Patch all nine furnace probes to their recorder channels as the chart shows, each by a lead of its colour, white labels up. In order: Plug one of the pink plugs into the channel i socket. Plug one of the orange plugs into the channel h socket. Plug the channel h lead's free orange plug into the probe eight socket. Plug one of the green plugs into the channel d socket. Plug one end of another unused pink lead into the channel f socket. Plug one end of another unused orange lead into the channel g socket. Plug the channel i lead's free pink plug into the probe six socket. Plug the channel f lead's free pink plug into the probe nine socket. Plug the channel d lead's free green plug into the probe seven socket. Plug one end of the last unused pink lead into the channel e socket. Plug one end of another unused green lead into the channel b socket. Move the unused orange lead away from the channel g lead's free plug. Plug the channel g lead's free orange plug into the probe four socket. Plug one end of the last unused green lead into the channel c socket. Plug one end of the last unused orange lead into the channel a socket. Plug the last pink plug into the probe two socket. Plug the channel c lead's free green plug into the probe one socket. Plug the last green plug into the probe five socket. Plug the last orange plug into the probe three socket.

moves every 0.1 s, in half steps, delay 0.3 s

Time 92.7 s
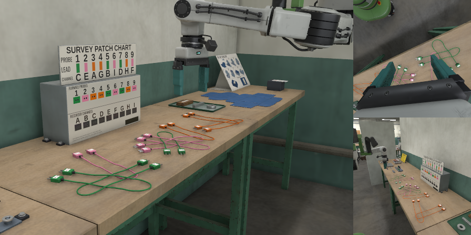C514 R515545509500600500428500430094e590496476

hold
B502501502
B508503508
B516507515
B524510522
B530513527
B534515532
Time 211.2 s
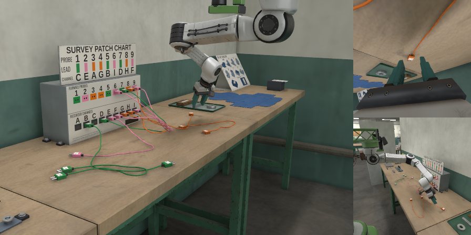C514 R531593699478585548409500458042e510505606

R493528514503510500500
R497514505502504499500
hold
R500500500
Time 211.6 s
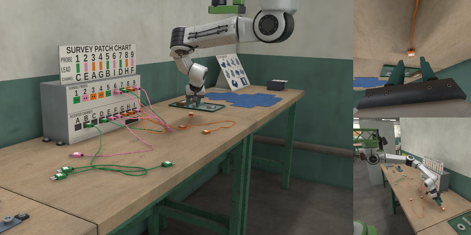C514 R526598709492582557401499487042e510510606

hold
hold
R502514514500510500500
R501528528500518500500
R501538528500518500500
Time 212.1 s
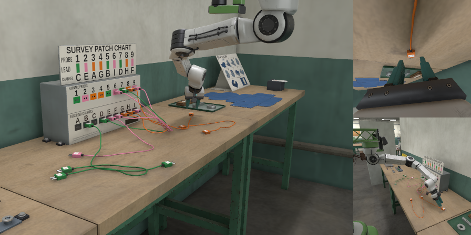C514 R526599710493582557401500488042e511512606

R501536520500514500468
R501532510
R500524503
R500512500
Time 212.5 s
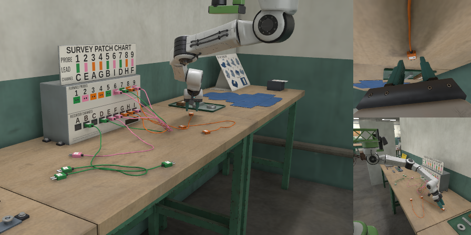C514 R526604714498582557400500497042e514519608

hold
hold
R500498500500500500490
R500498500500500500490
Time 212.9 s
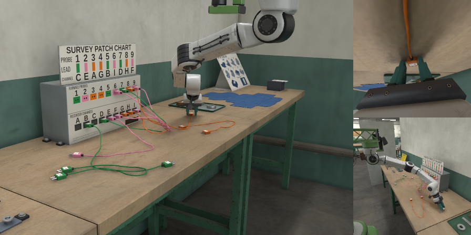C514 R526609716500582557400500500025e517525608

R500498500500500500490
hold
hold
hold
hold
R500500500
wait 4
Re501520489
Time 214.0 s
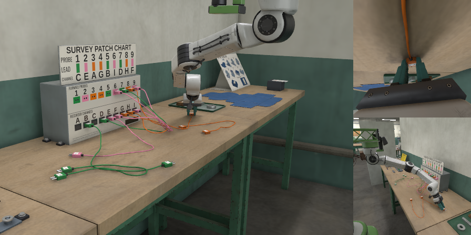C514 R526609716500582557400500501024e517525608

Re503534482
Re506538482
Re508538485
Re510538484
Re511538485
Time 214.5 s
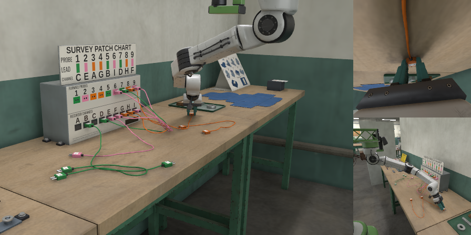C514 R526609716500582557400500501024e517529607

Re514538485
Re518538487
Re519538489
Re522538489
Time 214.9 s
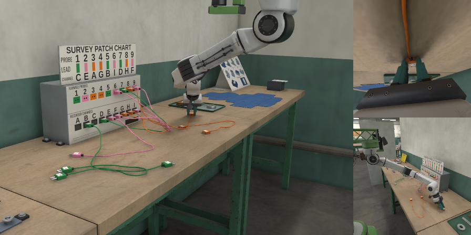C514 R526609716500582557400500501024e520539603

R501496502e523536490
R500472500e512522490
R499440498500496500500
R495406497500490500500
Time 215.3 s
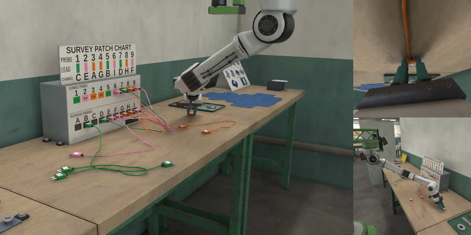C514 R526609716501582557400500501024e523545601

R492384491500486500500
R481384466500482500500
R463398436500478500500
R448428410500474500500e453494427
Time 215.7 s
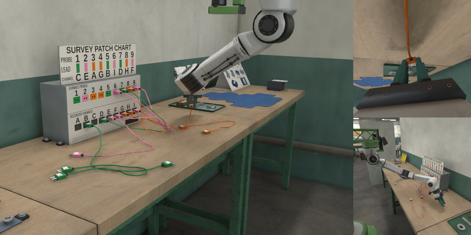C514 R525595715498582557400500496024e523546599

R441456392499474498500e459506411
R436478384499472498500e470520401
R435488382499472498500e482526399
R433490381499470498500e488524401
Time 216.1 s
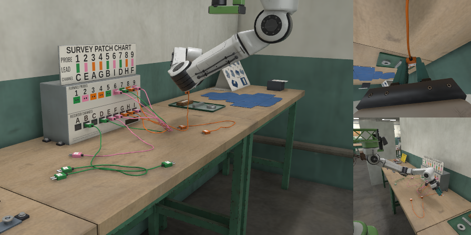C514 R515575697486582556403500477024e511543584

R435490379500470500500e494520402
R435492379498468501500e500518402
R435490379497468500500e506516407
R435490379499470498500e511514409
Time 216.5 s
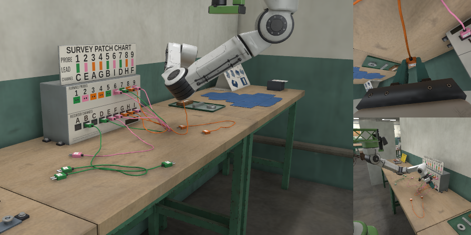C514 R503572676477581553409501459024e509547568

R433490378499470498500e515512410
R433490378499470498500e517510413
R435490379499470498500e521506418
R435490379498472501500e524504421
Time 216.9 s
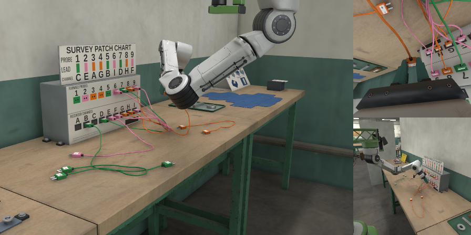C514 R489570650465581546420500440024e510551547

R435488379498474501500e527502424
R429490384500476500500e523498432
R419490395499478498500e517490443
R403496428499482498500e496480471
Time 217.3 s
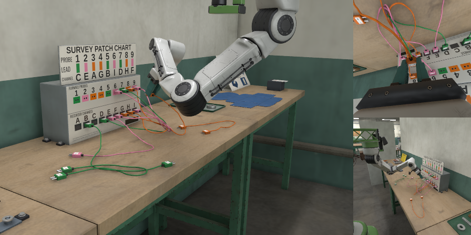C514 R474567624456581538435500424024e514552529

R386500467500486500500e474472504
R390506505e462470530
R410506531501496502500e460470543
R435504538
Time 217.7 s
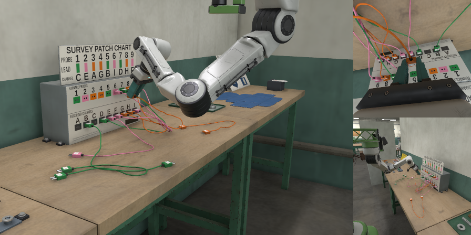C514 R456566605452582531447500415024e517550518

R454500532500500503500
R469500522
R481500514
R489500509
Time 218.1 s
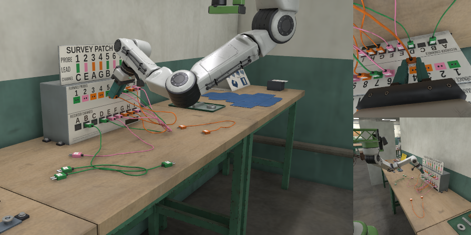C514 R438567610451582529450501414024e510544525

R494498505
hold
hold
hold
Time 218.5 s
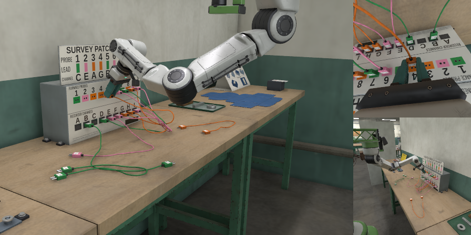C514 R434567613450582529449500414024e507542529

R492500507
R485500513499500498500
R481500514
R481498511
R479498513
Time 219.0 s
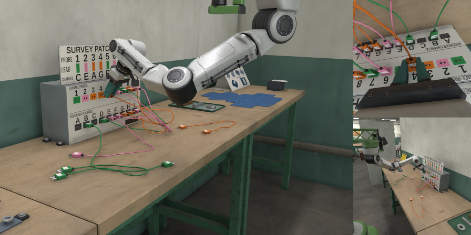C514 R433567614450582529449500414024e506541531

R478498514
R479500513
R478500514
hold
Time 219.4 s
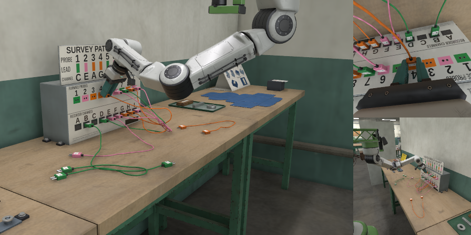C514 R429567616452583528449500414024e504539534

hold
R493500504
R502500499
R504498499
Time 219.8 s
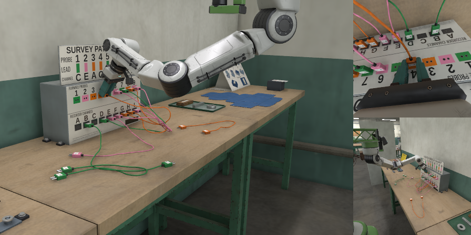C514 R428567617452583528449500414024e503538535

R504498499
hold
hold
R503498500500500500510
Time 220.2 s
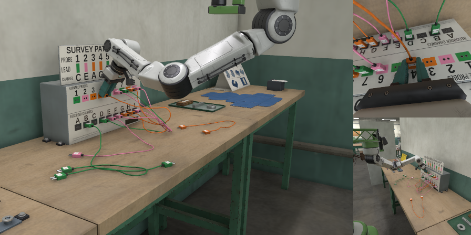C514 R428567617451582529449500414024e504539534

hold
hold
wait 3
R513492491
R534474475e510502465
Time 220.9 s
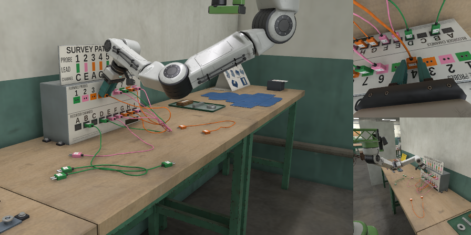C514 R428567617451582529449500414034e504539534

R546468447500494500500e520508443
R543478409500484500500e533518429
R524502384500472500500e546528428
R500526372500464500500e550532435
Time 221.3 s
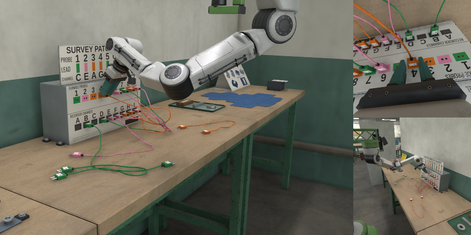C514 R433564613450582529450500414034e506540528

R482544373500458500500e549532450
R473550372500454500500e545530461
R471550372499452498500
R472552373499452498500
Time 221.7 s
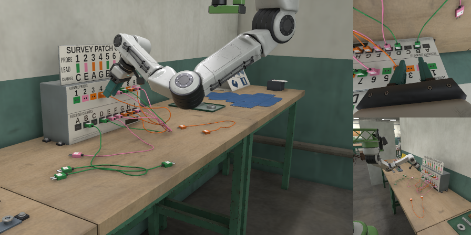C514 R437565592446582520465500406034e514545517

R472552373500452500500
R473552375500450500500e525516483
R475552373500452500500e519508486
R475550373500456500500e516506488
